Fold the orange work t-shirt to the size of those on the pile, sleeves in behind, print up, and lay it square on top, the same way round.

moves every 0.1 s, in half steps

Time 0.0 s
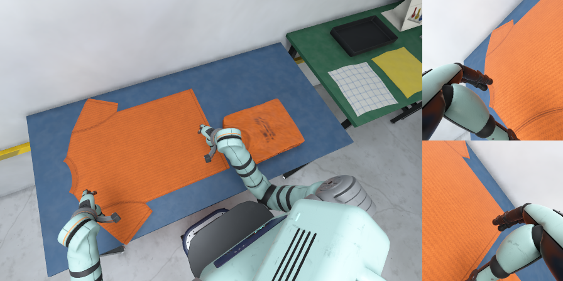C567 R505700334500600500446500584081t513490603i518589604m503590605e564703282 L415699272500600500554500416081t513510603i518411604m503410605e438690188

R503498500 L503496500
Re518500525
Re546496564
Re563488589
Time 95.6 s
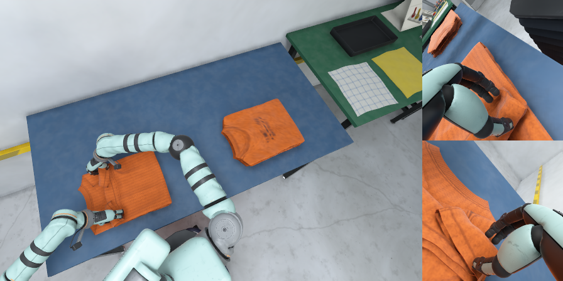C567 R392743315499600501409500459032t513517605i518561606m503561605e484683320 L414743265499600499409499459035t513484604i518437605m503437605e354709198

R513502499491500517500t500494500i500506500m500506500 L508502506494500517500
R517506498491500517500t500494500m500506500 L512504510494500517500m500496500
R521508499492500518500 L514506512492500518500
R518506499492500518500 L512506510491500517500
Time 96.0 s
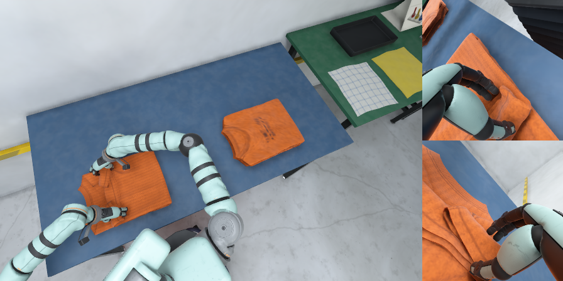C567 R395745315486599495410485460044t512511605i518567606m503568605e492688324 L416745268486599493410484460044t513489604i518433605m503432605e355706206

R514506498492500515500 L510504507492500515500
R506502495494498511500 L503502503495500513500
R497500494496498507500 L496500498
R489500491498500504500e489508494 L487498495500500503500
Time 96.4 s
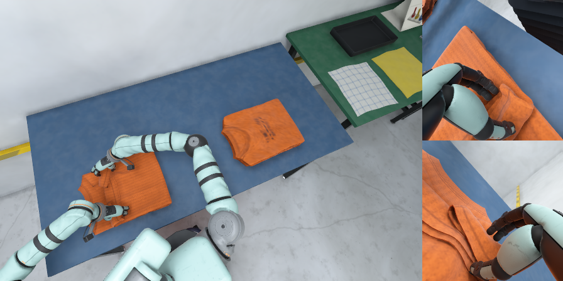C567 R395746314479597490411477460044t512511605i518567606m503568605e496693326 L416746268479597490411477460044t513489604i518433605m503432605e356704211

R482498487498500504500 L480498491498500504500
R481498485 L478498488
R479498487498500504500 L478498488498500504500
R478496488 L479498490498500504500
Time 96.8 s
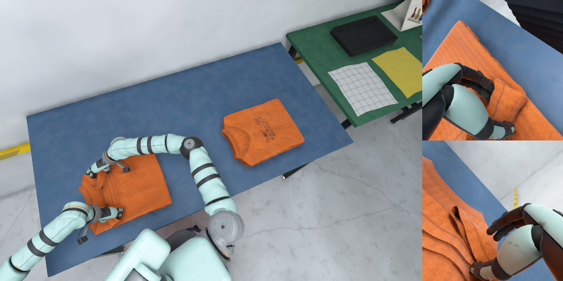C567 R390746311476597489412474460044t512511605i518567606m503568605e492694324 L410746266476596489412473460044t513489604i518433605m503432605e355703208

R479498487498500504500 L479498490498500504500
R481496488 L479496490
R482496490498502504500 L482496490499500501500
R483496491 L482496490499500501500
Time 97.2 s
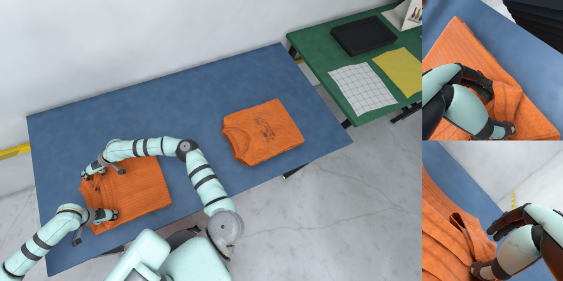C567 R385746309474596488412472461044t512511605i518567606m503568605e488696322 L405746264475596488412472461044t513489604i518433605m503432605e353701204

R483498488500500503500 L482498490
R482496490498500504500 L482498490
R482496490498500504500 L482496490499500501500
R485496490500500503500 L482496490
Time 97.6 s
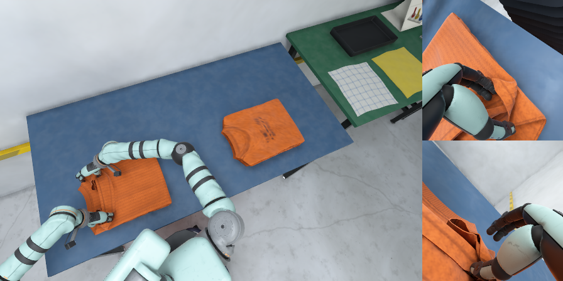C567 R381746307472595487413469461044t512511605i518567606m503568605e485698320 L401746262474596487413471461044t513489604i518433605m503432605e352700200

R485496490500500503500 L483498491500500503500
R482496490498500504500 L480496491
R482496490 L480496491
R482496490500500503500 L481498488
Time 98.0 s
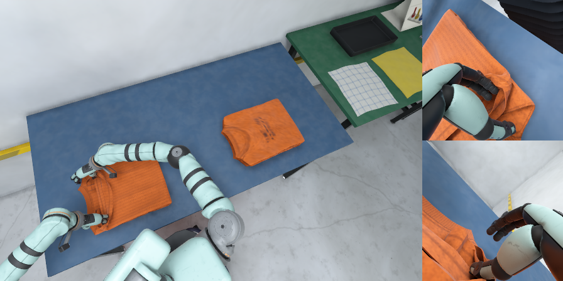C567 R376746305470595486414467461044t512511605i518567606m503568605e481700317 L396746260473596488413470461044t513489604i518433605m503432605e352699196

R481496488 L481496488
R482496490500500503500 L482496490
R485494490 L483496491
R489494491500502503500 L486496494
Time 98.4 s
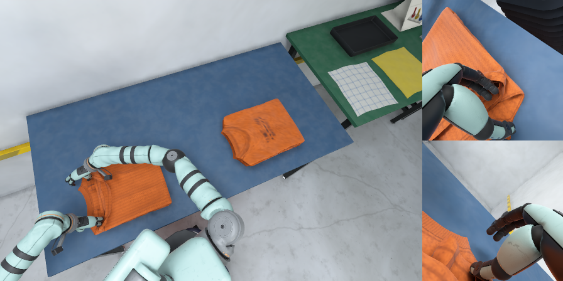C567 R372746303469594486414466461044t512511605i518567606m503568605e476701314 L391746258473596488413470461044t513489604i518433605m503432605e351697191

R492494494 L489494494
R496490496e490496493 L493490496500500497500
R500484497e493490496 L494486497502500496500
R501476499e496490498 L496478496503500494500e500500489
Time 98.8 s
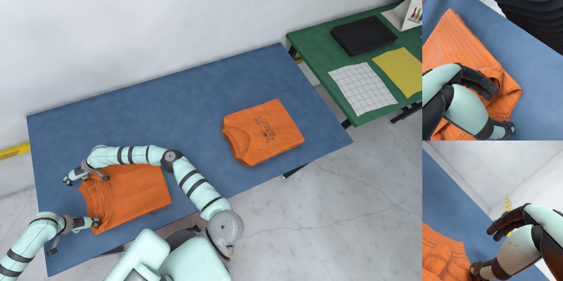C567 R370744302468594486414466462044t512511605i518567606m503568605e475700313 L389744257476596488412473460044t513489604i518433605m503432605e351696189

R503468497e496488498 L496468496503500494500
R503464497e497484500 L497462497503500494500
R503458497e497478500 L497458497503500494500
R503454497e496478501 L500454497503500494500
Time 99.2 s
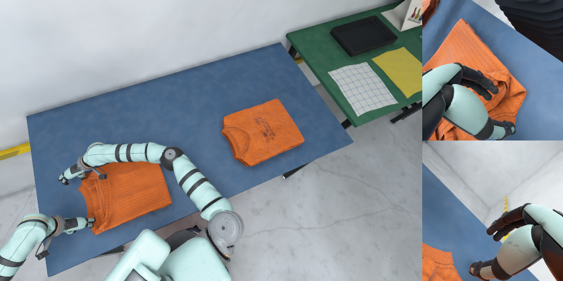C567 R370736302468594486414466462044t512511605i518567606m503568605e475695313 L388736256480598491411478460044t513489604i518433605m503432605e351693186

R501456499e497480500 L501454499502500496500
R504472499e496490498 L501470499500500497500
Re497500497
hold
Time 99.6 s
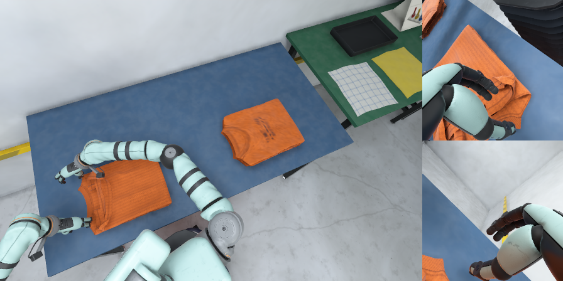C567 R370731302468594486414466462044t512511605i518567606m503568605e476691314 L388731256482598491411480460044t513489604i518433605m503432605e351690185

hold
R501496499
hold
L504496502
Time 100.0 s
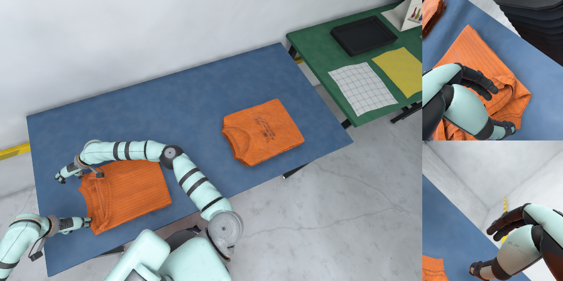C567 R370731302468594486414466462044t512511605i518567606m503568605e475691314 L388731256482598491411480460044t513489604i518433605m503432605e351690185

hold
hold
R504496499
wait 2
R533490521501498499500 L516498523
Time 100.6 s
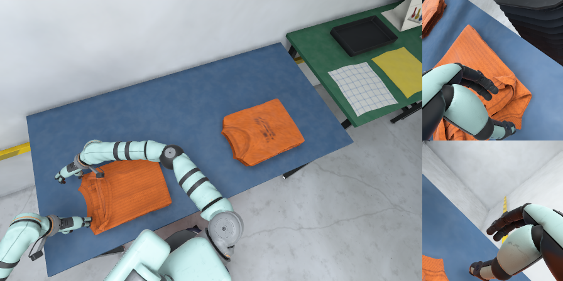C567 R370731302469594486414466461044t512511605i518567606m503568605e475691314 L389731257482598491411480460044t513489604i518433605m503432605e351690185

R564486544503498494500i500501500 L527502546
R576484555502498493500e555482538 L531502553
R575484553502498493500t500499500m500501500 L530504549
R572484547503498492500i500501500 L527506543501500501500
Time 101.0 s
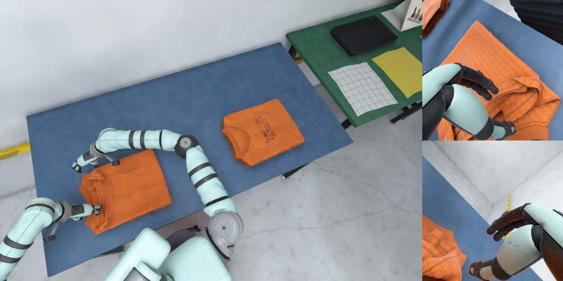C567 R386729314473596488413471460045t512511605i518568606m503568605e488688322 L395733269482598491411480460044t513489604i518433605m503432605e351694198

R569482544503498492500 L524506540
R567484544503498492500 L522508537501500501500
R564488544503498492500t500499500i500501500m500501500 L520510536
R558488541503498492500e534488509 L517510533
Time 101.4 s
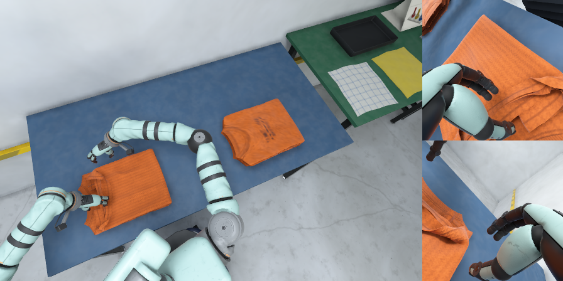C567 R400726324479597491412477458047t512510605i518569606m503569605e500685327 L399735277481598491411479460044t513489604i518433605m503432605e354697209

R553488538503498492500t500499500i500501500m500501500e528486506 L515510527501500501500
R546488531503498492500 L512512522
R539492524503500492500t500499500i500501500m500501500 L509514519501500501500
R531494521503500492500 L507516516
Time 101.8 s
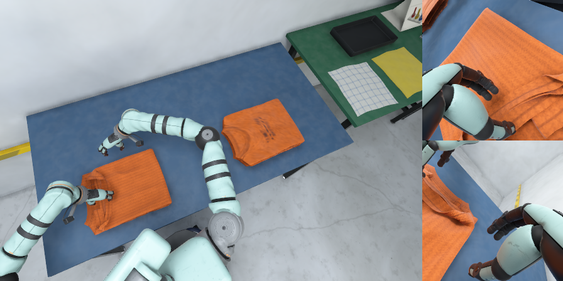C567 R409724332484599493411483457048t512509605i518570606m503570605e506682328 L401739283480598491411478460044t513489604i518433605m503432605e356699214

R524494516t500498500i500501500m500501500 L505522514500500503500
R519494512500502497500t500499500i500501500 L505526514
R520496509500504497500t500499500i500501500m500501500 L504526513500500503500
R518496510i500501500 L504520507500502503500
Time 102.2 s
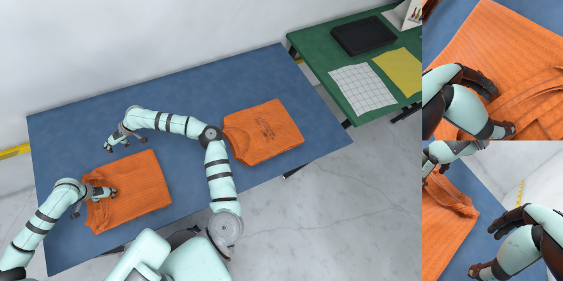C567 R414724335487599493410485458050t512508605i518570606m503571605e509681329 L402745286479597490411476461044t513489604i518433605m503432605e358703218

R518494510501502499500t500499500i500501500m500501500 L501514504500500503500
R517496509501504499500i500501500 L494506500500500503500
R517496509t500498500i500501500m500501500 L490500495500500503500
R517496509500504500500i500501500 L480498491500500503500
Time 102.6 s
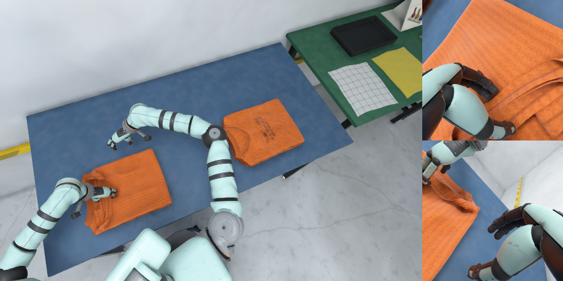C567 R417724338487599494409486460052t512507605i518571606m503571605e512681329 L400747286477597490412475461044t513489604i518433605m503432605e358704218

R514496509500504500500i500501500m500501500 L475496488500500503500
R514496509501504499500 L474496487499500501500
R514494509i500501500m500502500 L474498487497500503500
R514494506501504499500 L474498487
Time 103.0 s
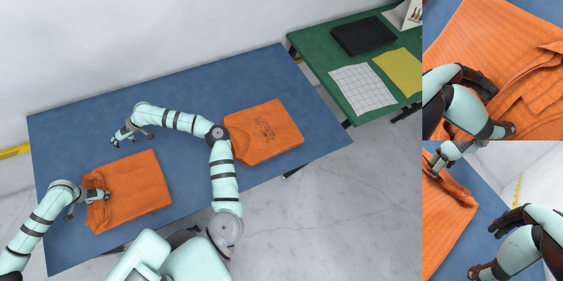C567 R420723340488599495408487463054t512506605i518572606m503573605e515681330 L394747283475596489412473461044t513489604i518433605m503432605e357702214

R514496506t500499500i500501500e503494500 L475496488500500503500
R513496507499504499500i500501500 L478496488
R511496506499504499500t500498500i500501500 L478496488
R511498506i500501500 L478496488499500501500
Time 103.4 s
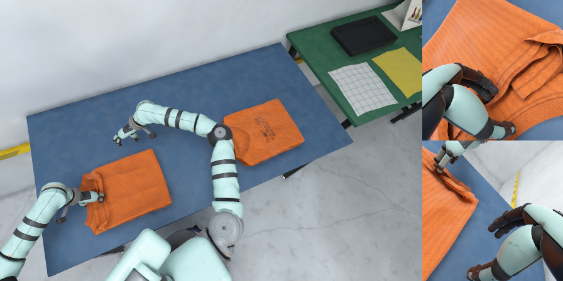C567 R422723342488599495407487465056t512505605i518573606m503573605e517679330 L388746281474596489412472461044t513489604i518433605m503432605e355702211

R511498506501504499500i500501500m500501500 L478498488
R510496505 L476498487500500503500
R510494505500504500500i500501500 L474496487
R510496505500504500500m500501500 L474496487
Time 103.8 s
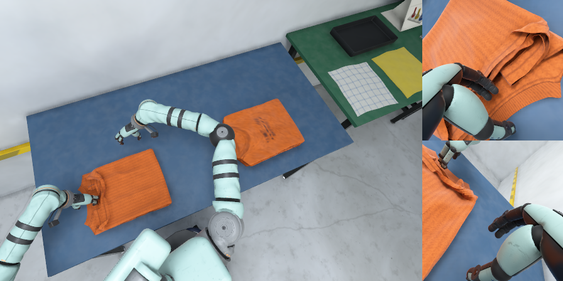C567 R424723344489599496406488468057t512504605i518574606m503574605e519679330 L382746278473596488413471461044t513489604i518433605m503432605e354701207

R508498503501502499500t500499500i500501500 L476496487
R508496503501502499500 L481496488
R507496502500504500500t500498500i500501500m500501500 L487496493500498500500
R507496502500504500500 L495492494502492496500
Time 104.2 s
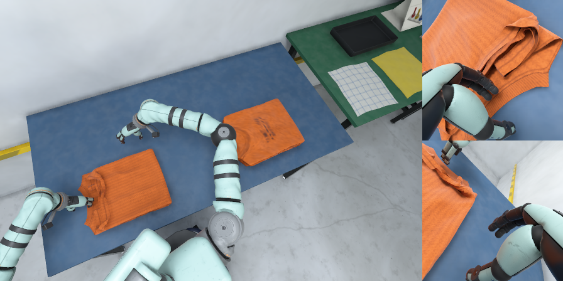C567 R426723345489599496405489470059t512503605i518575606m503575605e520678330 L378746276474596488413471460044t513489604i518433605m503432605e353700204

R507496502501504499500i500502500m500502500 L499484496504486493500
R506496500501504499500 L503474494506484492500
R506496500 L505466490504484493500
R504498502499504499500 L505456487503484492500
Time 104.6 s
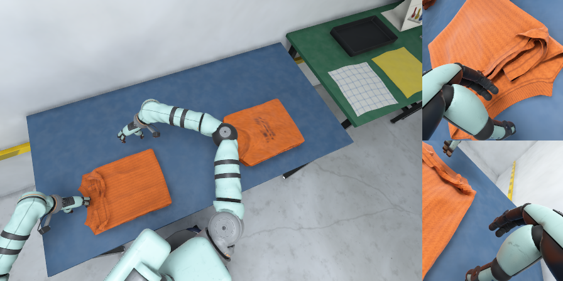C567 R427723345490599497404490473062t512503605i518577606m503577605e521678330 L379740275481597489417478449044t513489604i518433605m503432605e352698200

R503498500t500499500 L505448487505484490500
R501496499501504499500 L506444489506482492500
L506444489504484493500
R503496497 L505464490503492494500
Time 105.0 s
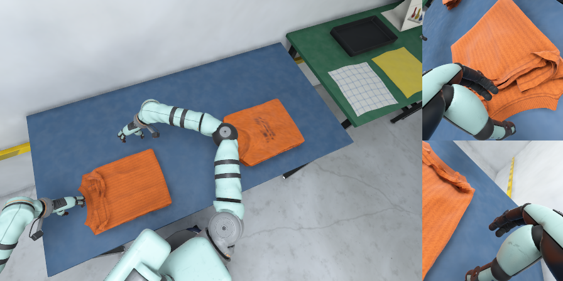C567 R427723345491600498404491475062t512502605i518577606m503577605e521677330 L380729273488599491423485438044t513489604i518433605m503432605e351692194

hold
hold
hold
hold
L503496497
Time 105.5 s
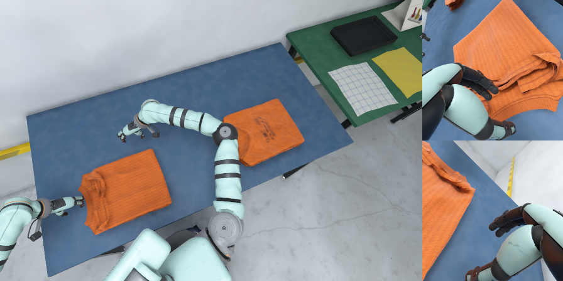C567 R427723346491600498404491475063t512502605i518577606m503577605e522677330 L380729273488599491423485438044t513489604i518433605m503432605e351692194

hold
R500496497 L500496497
hold
L501498499
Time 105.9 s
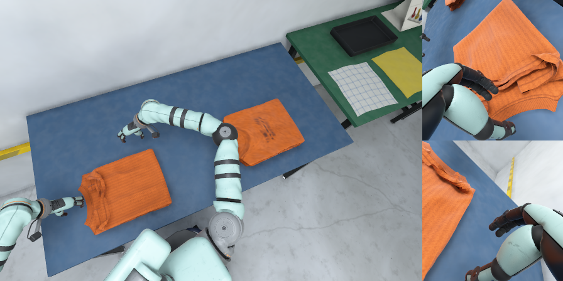C567 R427723345491600498404491475063t512502605i518577606m503577605e521677330 L380729272488599491423485438044t513489604i518433605m503432605e351692193

hold
R499498493t501501500i500499500m500497500 L506498497
R475506468500498503500t501507500i500493500m500495500 L520500495499502501500
R452512443498496504500t500509500i500491500e463504499 L537504493499506501500
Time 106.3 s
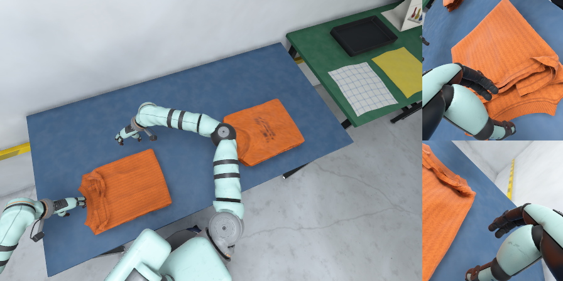C567 R423724341490599497404489474056t513505605i518573606m503573605e520677330 L383729272488599490422484439044t513489604i518433605m503432605e351692194

R444516435498494504500t500504500i500497500m500495500 L543506493499510501500
R444518435498494504500t500503500i500496500m500495500 L541506494499510501500
R448516439498494504500i500499500m500499500 L540508495499510501500
R454516442500494506500t501510499i499492499m500498499 L538508494500510503500
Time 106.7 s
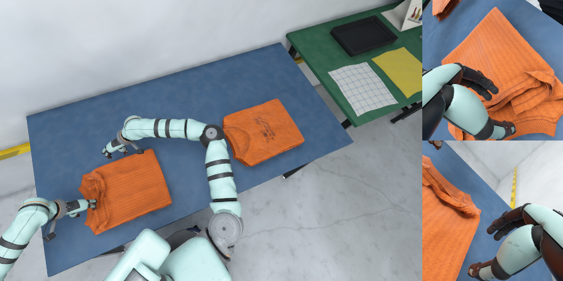C567 R410729327487599495406487470047t513509605i518568606m503569605e510679329 L392732271485598490418483446044t513489604i518433605m503432605e351693197

R456518445498494507500t500502500i500499500m500499500e458514493 L536510494500510503500
R458518449497494506500t500507499i500495499m500495499 L533512494499508501500
R462518456498494504500t499497500i500503500m500499500 L528512495499508501500
R467520459500494506500i500502500 L527512497499510501500
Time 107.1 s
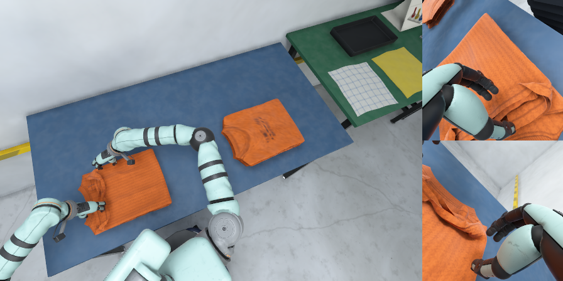C567 R401734317484599493408483466040t513514604i518565605m503567605e502682327 L398735270483598491415481452044t513489604i518433605m503432605e352695200

R471518464500494506500 L527512497499510501500
R474518467497494506500t500498500 L521514496499510501500
R480520473497494506500 L518516496499510501500
R482520478500494506500 L516516499498508504500
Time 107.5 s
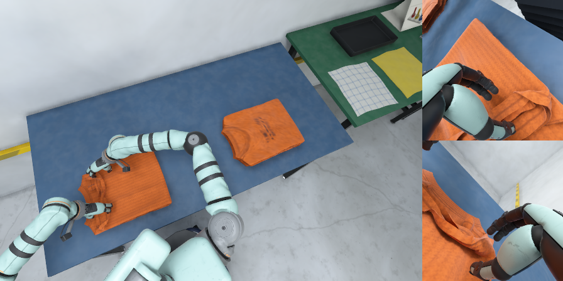C567 R395739310481598491410479461044t512511604i518567605m503567605e496687326 L402739270481598491411479459044t513489604i518433605m503432605e353698203

R486522483 L513518499
R491524484500500503500 L511522500499502501500
R495526486498500504500 L510526499499502501500
R495526489e489522494 L510526499500500503500
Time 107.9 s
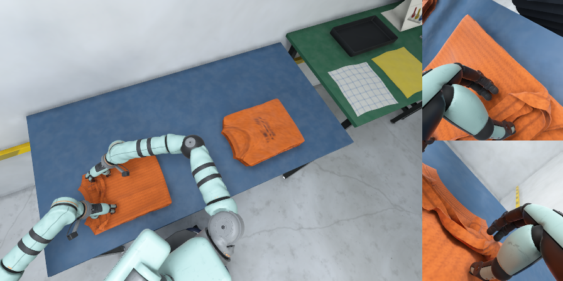C567 R392745307479597490411477461044t512511604i518567605m503568605e493692324 L404745270479597490411477460044t513489604i518433605m503432605e354701206

R495520491500500503500 L507522499500500503500
R492512491500500503500 L504514499500500503500
R488506490498500504500 L499504496500500503500
R486500491 L493500493500500503500
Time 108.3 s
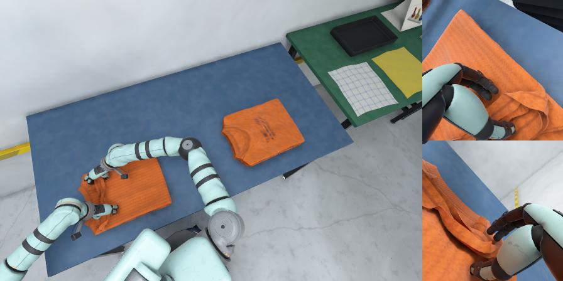C567 R389748305477597490412474461044t512511604i518567605m503568605e491695323 L404748269477597490412475460044t513489604i518433605m503432605e354703206

R483496491498500504500 L488498490
R479496490498500504500 L481496488497500503500
R479496490498502504500 L476496487
R479496490498500504500 L478498485500500503500
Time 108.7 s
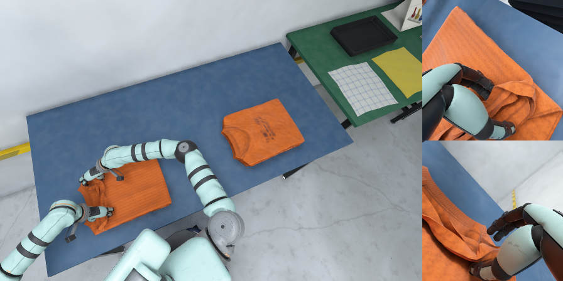C567 R384748303474596488412472461044t512511604i518567605m503568605e487697321 L399748267476596489412473461044t513489604i518433605m503432605e353701202

R480496491498500504500 L481498485500500503500
R480496491497500506500 L482496487
R480496491 L483496488499500501500
R480498491500500506500 L483498488
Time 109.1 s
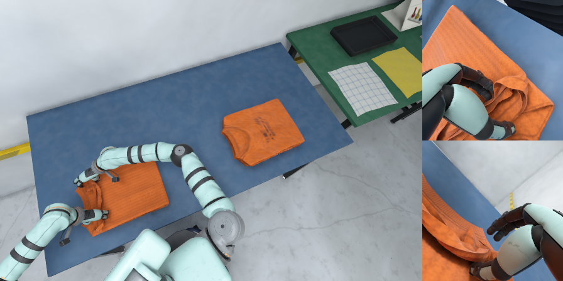C567 R379748302471595487413469461044t513511604i518567605m503568605e483700319 L395748264475596488412472461044t513489604i518433605m503432605e352700198

R480496491500500506500 L482496487500500503500
R480496491498502504500t500501500 L483496485498500504500
R479496492498502504500 L483496485e499504487
R478494491498500504500 L483498485
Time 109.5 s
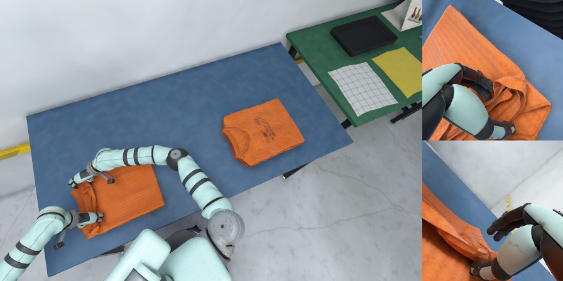C567 R374747300469594486414465462044t513511604i518567605m503568605e479702315 L391748261473596488413471461044t513489604i518433605m503432605e351699194

R476496489498500504500 L483498485
R476496489 L482496484i499500500
R479496492501500504500 L483496485500500500500
R480496494500500506500 L485496487
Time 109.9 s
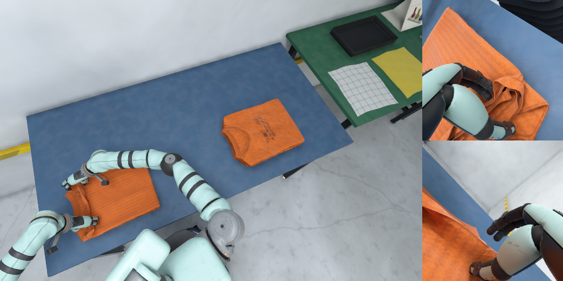C567 R368747298466593485415463462044t513511604i518567605m503568605e474704311 L386748258473596488413471461044t513489604i517432605m503432605e351698189

R487494495498500504500 L488496490
R493494498 L490496493500498500500
R497488500t500501501 L493490496502492496500
R500482503 L496484498504486493500i501500500
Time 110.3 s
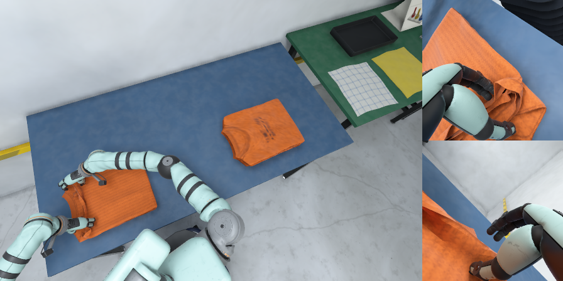C567 R366746298465592484415462463044t513511605i518567605m503568605e472705309 L384747256476596488414473457044t513489604i517432605m503432605e351697186

R503474503501500499500 L497474497504484493500
R503464503e494472503 L499464499504484493500
R504454504501500499500t500500499e496468504 L499456501506484492500
R508450506t500499499e498470504 L499450501506484492500
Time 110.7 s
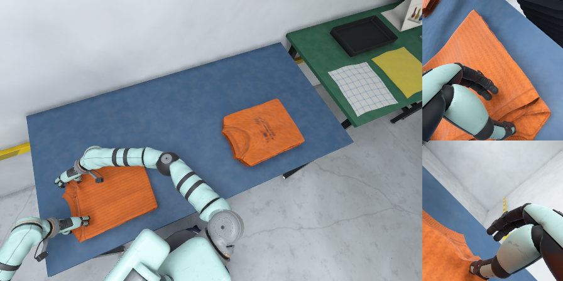C567 R366738299467593485415463462043t513512605i518567605m503568605e472699310 L383739257483598489419480445044t513489604i518433605m503432605e351693181

R510446507500500497500e503468506 L497444503504482493500
R513446507e503470506 L497444503504484493500
R508466503501500499500e500486503 L501466501503490494500
Re497498497 L503486500
